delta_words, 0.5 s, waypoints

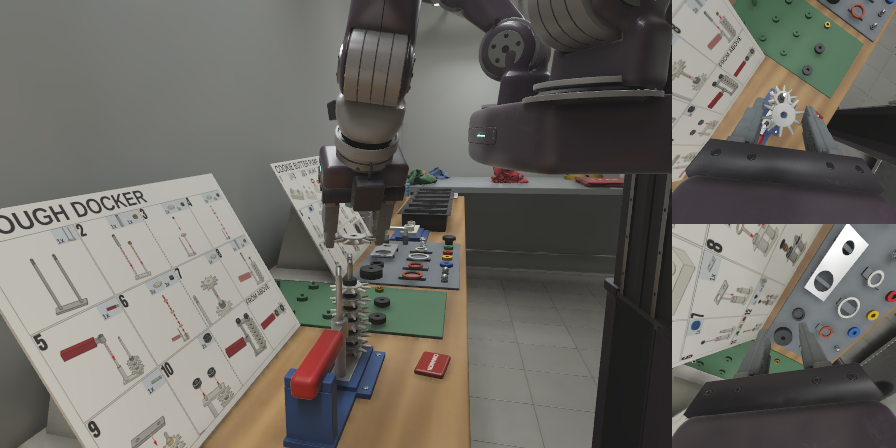R 52 159 1074, -1 100 1, 89 0 46, 41. L 21 127 575, -8 84 53, 99 0 15, 54. Base. Camera 326, 0 19 98, 100 2 0

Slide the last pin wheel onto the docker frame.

R right 0 L down 9 near 2 tipaway 0 close 11 B500500500
